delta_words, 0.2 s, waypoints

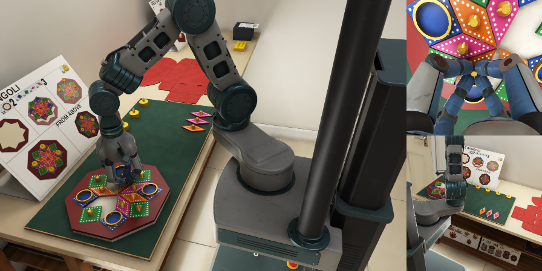R -252 622 659, 0 100 0, -96 0 27, 11, tips 0 -16 156, 15 0 156, 0 13 157, -13 0 156. Base. Camera 665, -2 59 81, 100 4 0

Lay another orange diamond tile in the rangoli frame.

R right 0 close 11t500504498i490498495m500497499r509498495 B500500500
